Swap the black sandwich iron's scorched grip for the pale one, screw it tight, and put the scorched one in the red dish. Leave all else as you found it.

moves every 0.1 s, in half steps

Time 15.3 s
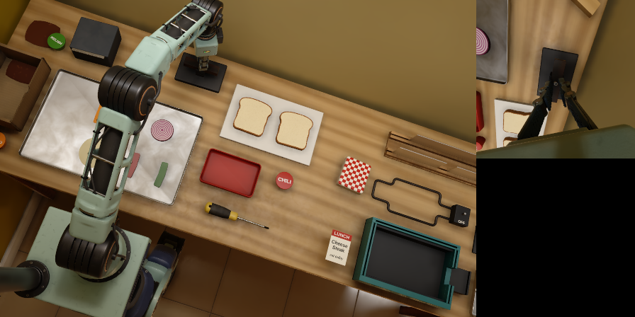C574 R506809417500600500494500600018e468706345

R500502500500610500500
R501502498500610500500
R500502500501586498500
R499502502501540498500
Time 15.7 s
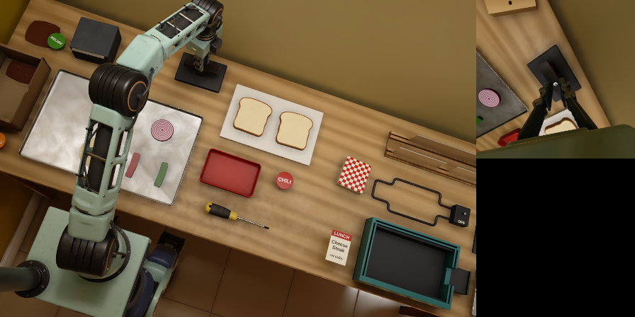C574 R506809417500600500559500581018e463707348

R500500500
hold
R501500498500498500483
R500500500
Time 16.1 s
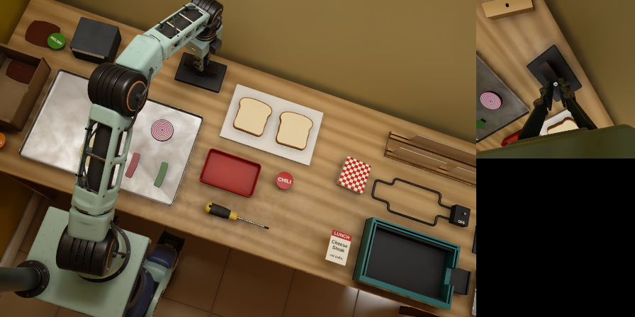C574 R506809417500600500560500580011e463707348

hold
hold
hold
hold
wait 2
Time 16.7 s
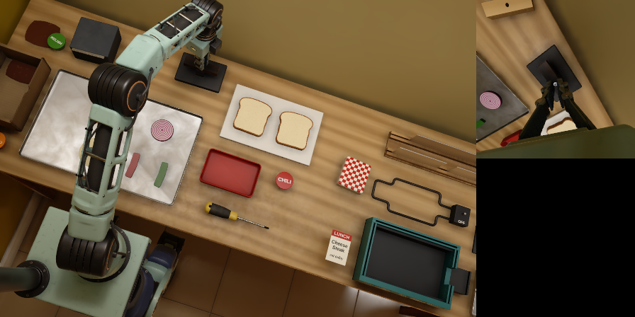C574 R506809417500600500559500580009e463707348

R500500500500454500500
R500500500500408500500
R500500500499390502500
R500500500499392502500
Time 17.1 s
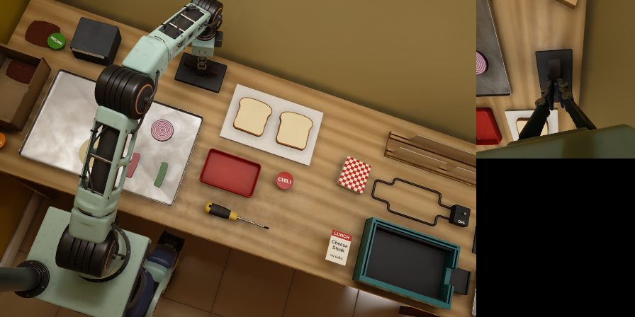C574 R506809417500600500499500600009e467706346

R498500499499392502500
R500500497500390500500
R500500497500390500500
R500500497499388502500
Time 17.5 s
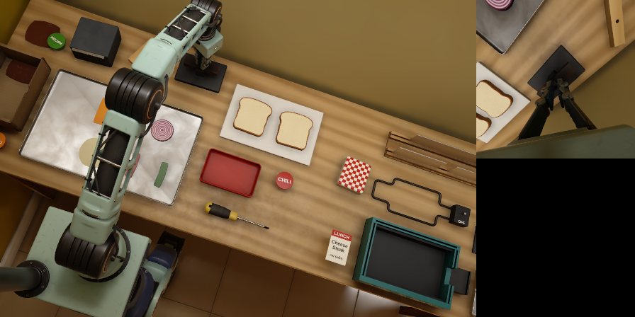C574 R506809418501600501425500567010e471705344

R500500497499388502500
R501500496499388502500
R501500496497390500500
R501500496498390499500
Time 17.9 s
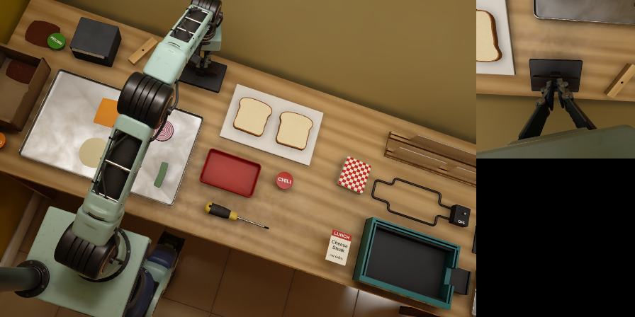C574 R506809418500600500401500489010e477705342

R504500495500390500500
R504500495499388502500
R504500495497392500500
R505500497498392499500
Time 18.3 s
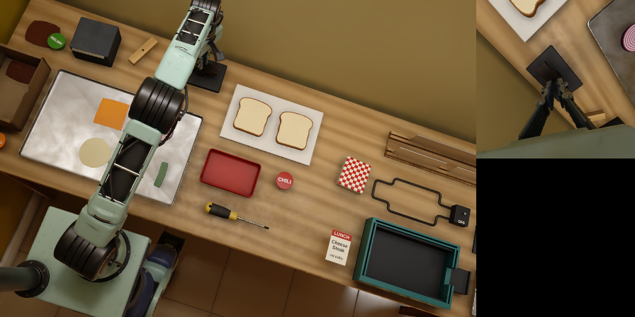C574 R505809418500600500442500419010e482706339

R505500497500390500500
R505500497500392500500
R507500498500390500500
R507500498500394500500
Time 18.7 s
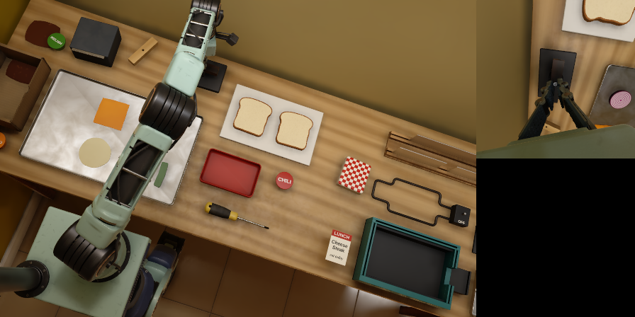C574 R505809417499600500520500402010e487708337

R506500499500410500500
R506500499501436498510
R506498499501488498508
R503498500500540500500
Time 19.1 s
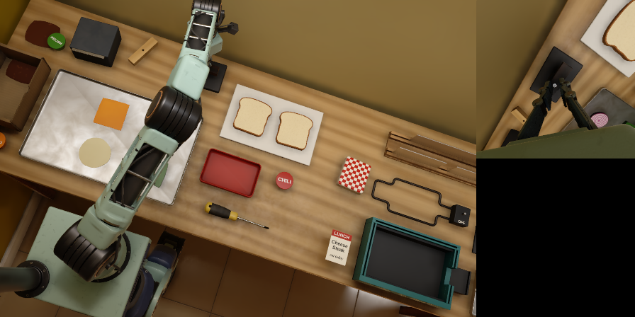C574 R506809417500600500547500412018e490708336

R499498502500580500500
R500500500500602500500
R500500500500608500500
R500500500500610500500
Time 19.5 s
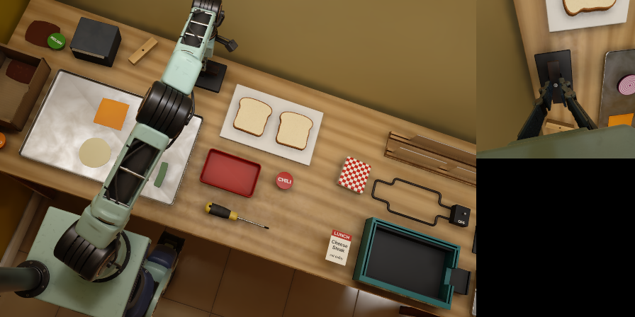C574 R506809417500600500475500403018e486707338

R500500500500610500500
R500500500500612500500
R500500500500610500500
R500500500500608500500
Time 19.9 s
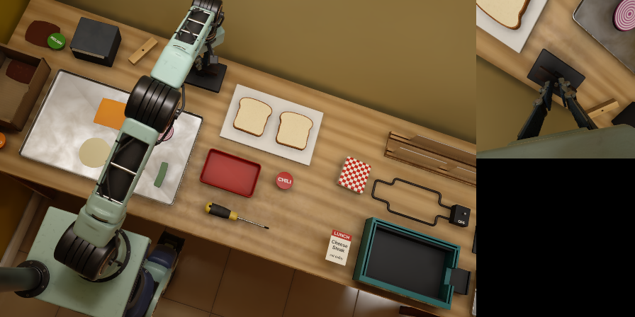C574 R506809417500600500411500455018e480705340

R498500499500608500500
R500500500500610500500
R500500500500612500500
R500500500500608500500
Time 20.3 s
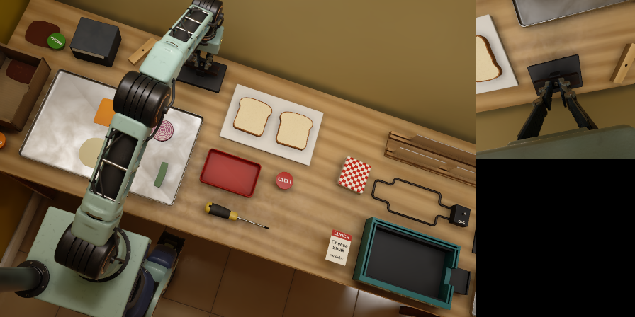C574 R506809417500600500407500535018e475705342

R500500500500610500500
R500500500500610500500
R500500500498612499500
R500500500498610499500
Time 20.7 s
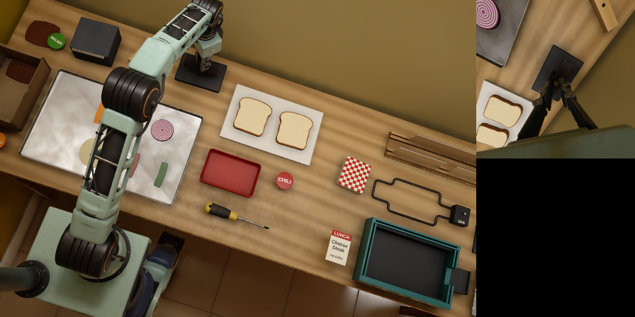C574 R506808417500600500463500593018e470706345

R499502502500610500500
R500502500500612500500
R498502499500610500500
R498502499501602498500
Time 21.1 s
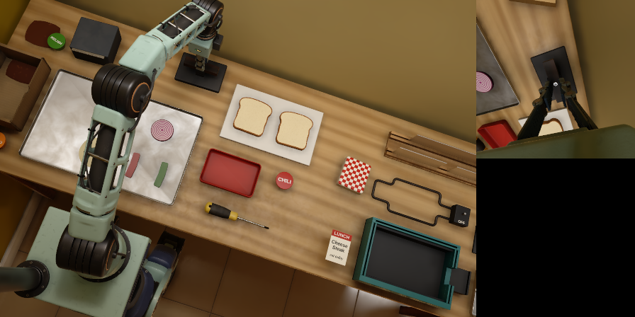C574 R506809417500600500543500590018e465707347

R500502500501566498500
hold
hold
R500498500500500500482
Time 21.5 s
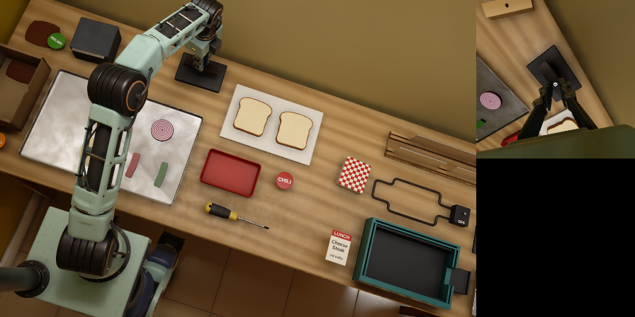C574 R506809417500600500560500580018e463707348

hold
R500500500
hold
hold
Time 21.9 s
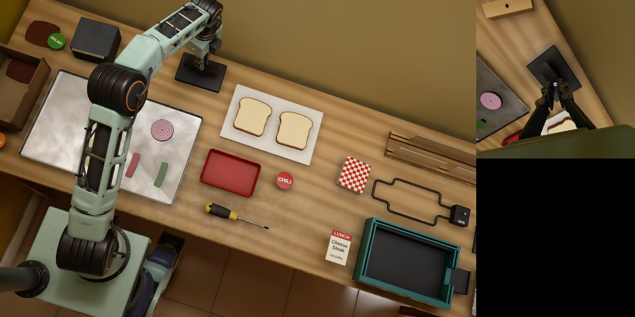C574 R506809417500600500560500580010e463707348

hold
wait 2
R500500500500454500500
R500500500499406502500
R500500500499390502500
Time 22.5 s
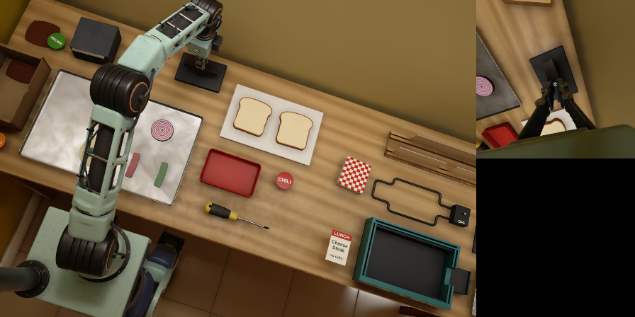C574 R506809417500600500529500596009e465707347

R501500498500390500500
R501500498500390500500
R501500498499388502500
R501500498499388502500
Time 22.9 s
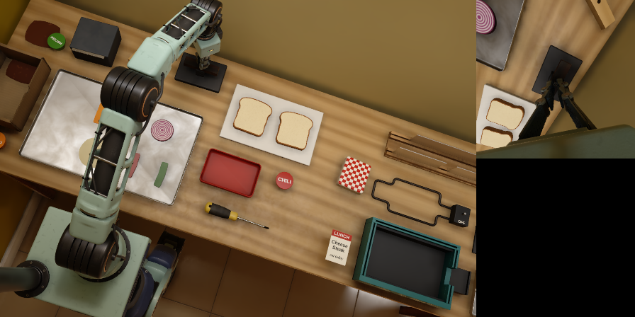C574 R506809418500600500449500586009e470706344

R500500497499388502500
R500500497500390500500
R503500497500390500500
R503500497499390502500
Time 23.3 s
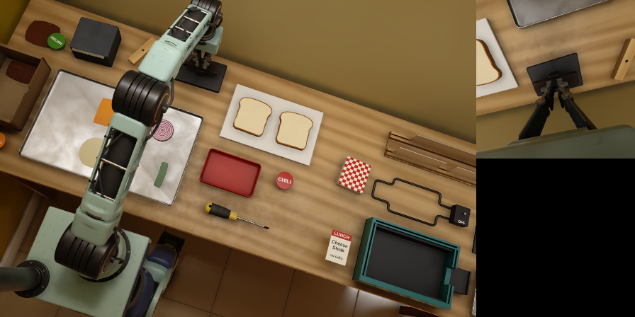C574 R506809418500600501402500520009e475705342

R503500497497388500500
R503500497500390500500
R503500497500390500500
R503500497500390500500
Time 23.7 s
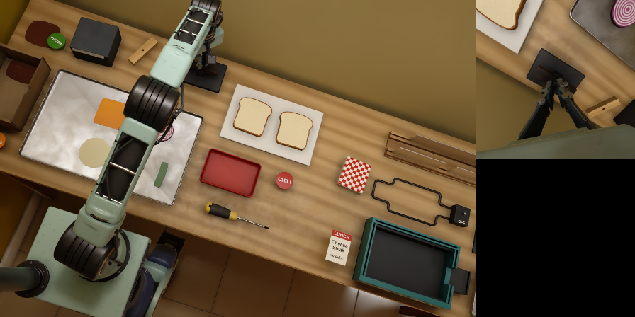C574 R506809418500600501420500440009e481706340

R504500498498392499500
R504500498498390499500
R505500497500388500500
R504500498500390500500
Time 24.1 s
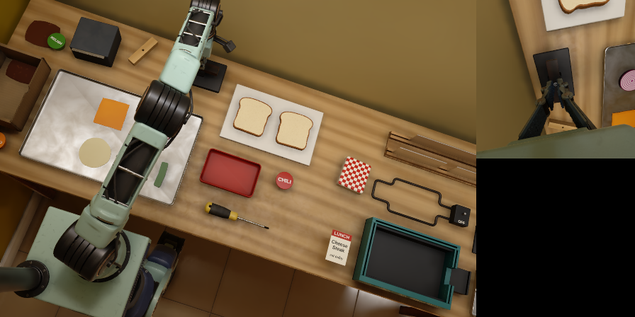C574 R505809417500600500490500401009e486707338

R506500499500394500500
R506500499500408500500
R506500499500438500510
R506498499500488500509
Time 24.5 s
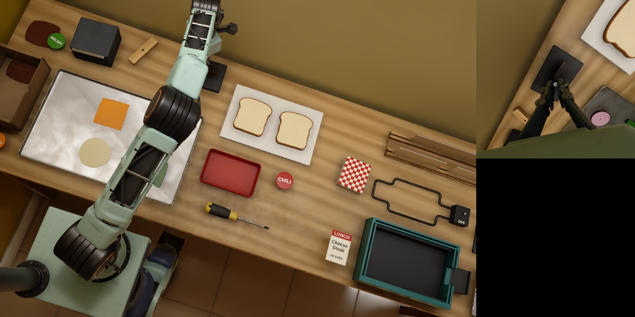C574 R506809417500600500553500415012e490709336

R503498500500540500500
R497500500500580500500
R498500499500602500500
R500500500500610500500
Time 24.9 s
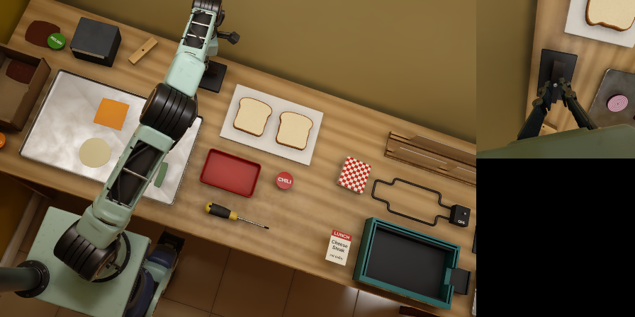C574 R506809417500600500505500400019e487707337

R500500500500610500500
R499500502500608500500
R500500500498612499500
R500500500498610499500
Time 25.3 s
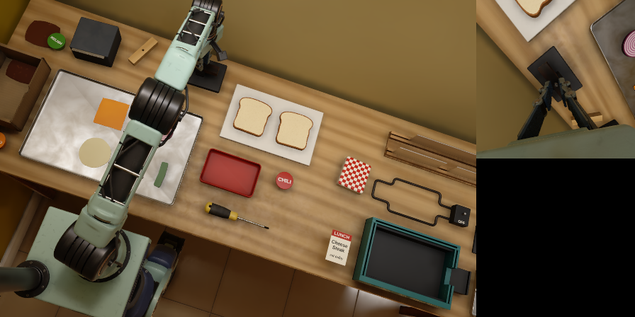C574 R506808417500600500429500429019e482706339

R500500500500610500500
R500500500500612500500
R500500500500610500500
R500500500500608500500
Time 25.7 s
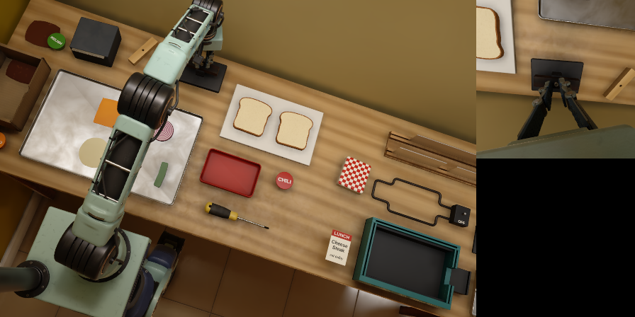C574 R506809417500600500400500504019e476705342

R500500500500610500500
R498500499501610498500
R498500499500610500500
R500498500500610500500
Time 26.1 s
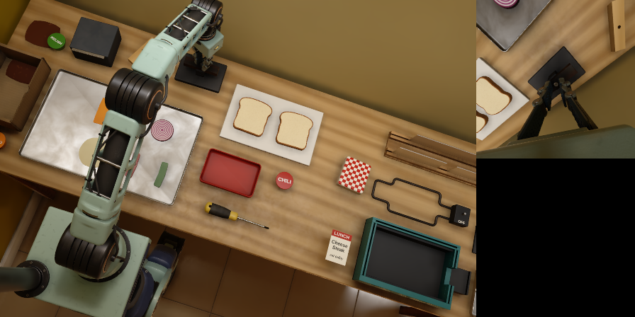C574 R506808417500600500436500577019e471705344

R502500501498610499500
R499502502498608499500
R498502499500610500500
R500502500500612500500
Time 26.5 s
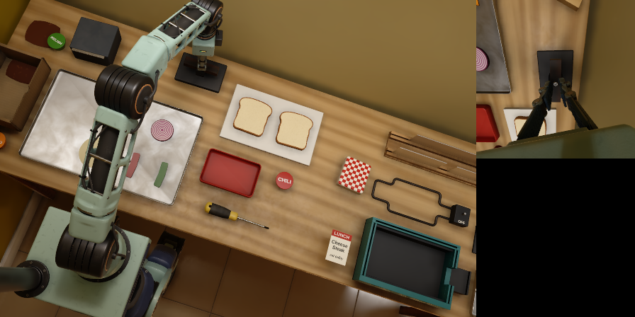C574 R506809417500600500514500599019e466706346

R500502500500602500500
R500502500501564498500
R501500498501522498500
R500498500500504500500
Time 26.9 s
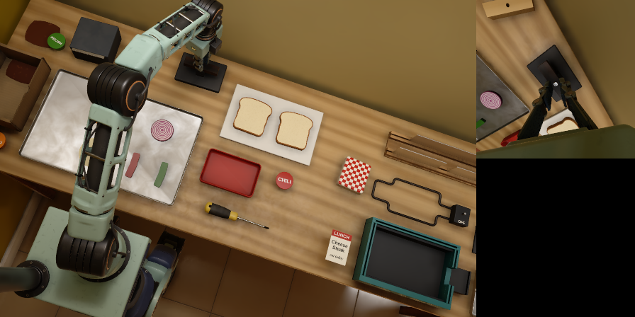C574 R506809417500600500560500580019e463707348

R500500500500500500482
hold
R500500500
hold
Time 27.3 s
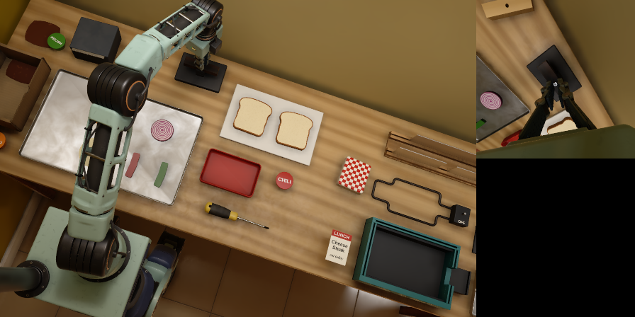C574 R506809417500600500560500580010e463707348

hold
hold
R500500500500454500500
R500500500500406500500
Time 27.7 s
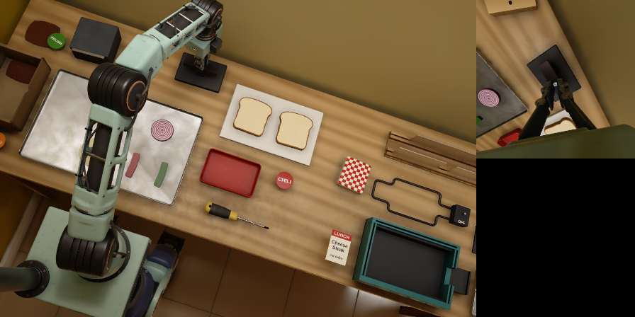C574 R506809417500600500548500588010e464707347

R500500500499392502500
R500500500499392502500
R498500499499392502500
R500500497500390500500
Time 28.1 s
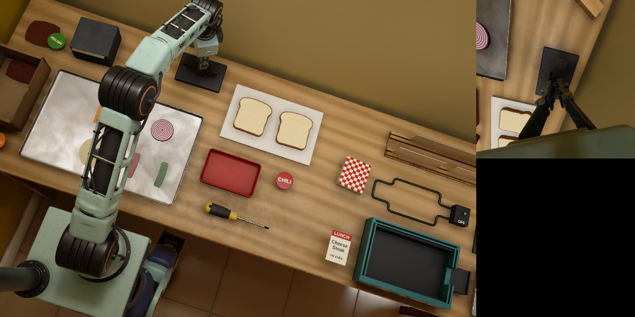C574 R506809418500600500468500595010e469706345

R500500497500390500500
R500500497499392502500
R500500497499388502500
R501500496497390500500
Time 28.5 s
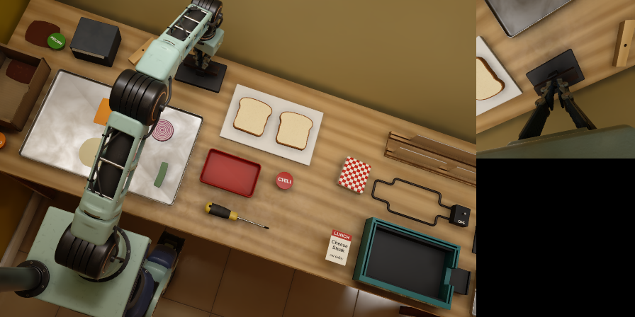C574 R506809418500600501408500540010e474705343

R501500496497388500500
R501500496499390502500
R504500495500392500500
R504500495500390500500
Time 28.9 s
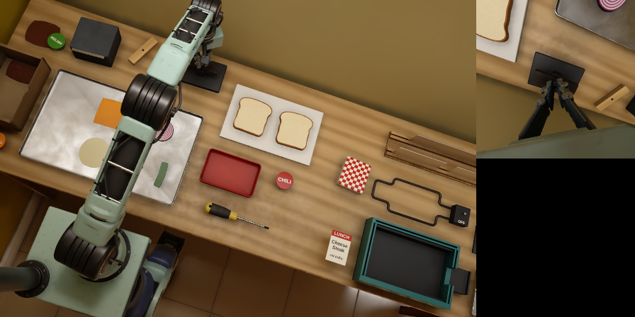C574 R506809418500600501409500459010e479705340

R504500495498390499500
R505500497498392499500
R505500497500390500500
R505500497500392500500
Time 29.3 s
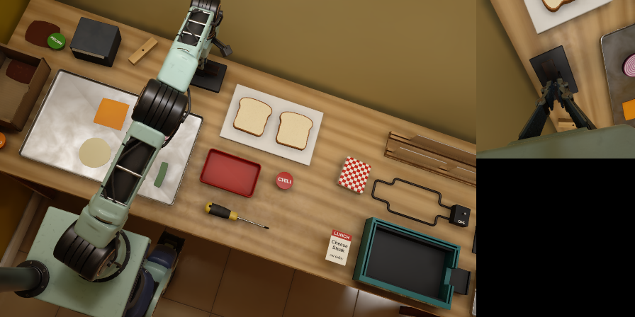C574 R505809418500600501470500405010e485706338

R507500498498392499500
R507500498498392499500
R506500499500408500500
R506500499500436500510
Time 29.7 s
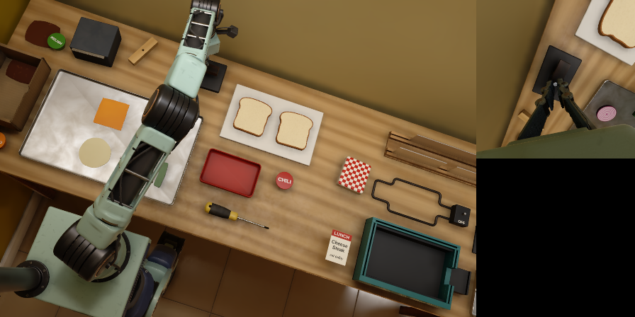C574 R505809417500600500545500411010e489708336

R506498499500490500508
R506498499501542498500
R502500501501580498500
R499500502500600500500
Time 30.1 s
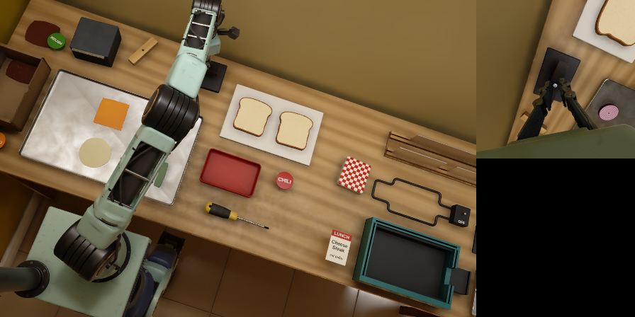C574 R506808417500600500524500403018e488708337

R499500502500608500500e484494507
R500498500500610500500
R498500499500610500500
R500500500500610500500
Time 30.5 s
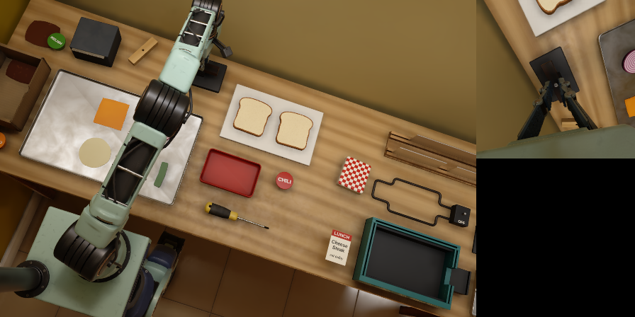C574 R506808417500600500446500416018e484706338

R500500500500610500500
R500500500500610500500
R500500500500610500500
R500500500500612500500
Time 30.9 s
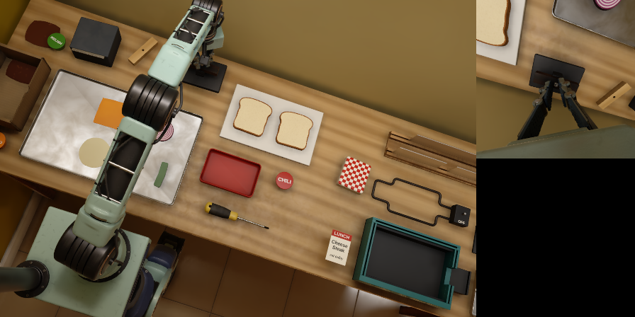C574 R506808417500600500401500484018e479705341

R500500500500610500500
R500500500500612500500
R500500500500610500500
R500500500500608500500
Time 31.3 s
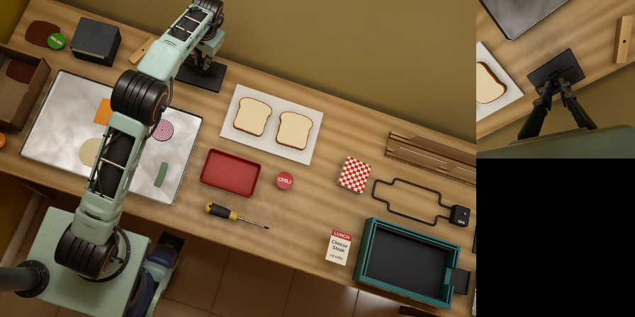C574 R506808417500600500422500563018e473705343

R498500499498608499500
R500500500498610499500
R500500500500612500500
R500502500500608500500
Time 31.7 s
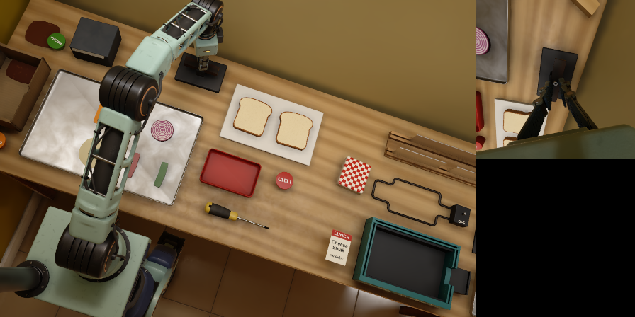C574 R506808417500600500494500600018e468706345

R498502499500610500500
R500502500501604498500
R500502500500566497500
R500500500500522500500
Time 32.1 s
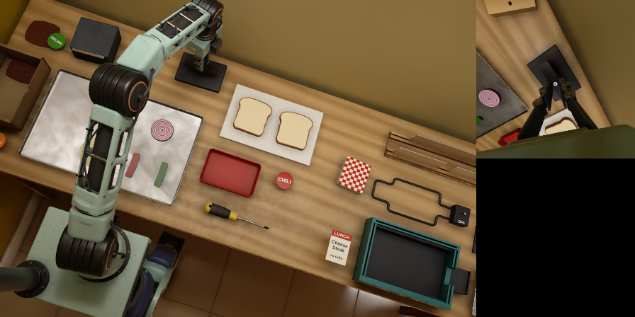C574 R506809417500600500559500581018e464707347

hold
R501500498500498500482
hold
hold
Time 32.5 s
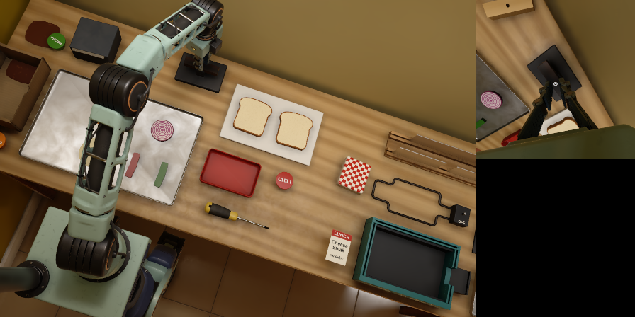C574 R506809417500600500559500580018e464707347

R500500500500500500500
hold
hold
R500500500
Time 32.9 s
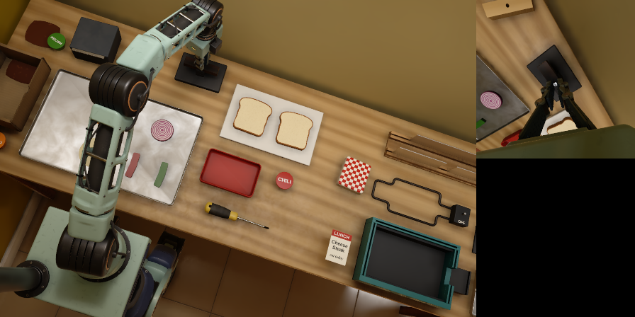C574 R506809417500600500560500580010e464707347

hold
hold
hold
R500500500500454500500
R500500500500408500500
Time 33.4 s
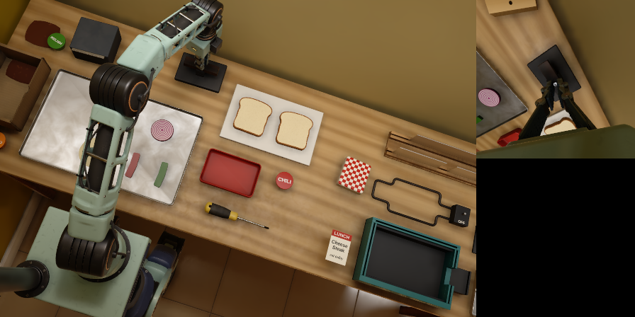C574 R506809417500600500548500588009e464707347

R500500500500392500500
R500500500499388502500
R498500499499388502500
R500500497499390502500
